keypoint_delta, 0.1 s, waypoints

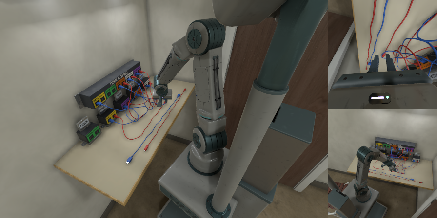R -25 587 819, 4 87 49, -100 0 8, 20. Base. Camera 676, -3 62 78, 100 4 0

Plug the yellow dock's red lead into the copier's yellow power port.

R502540572532499481537500503 B500500500
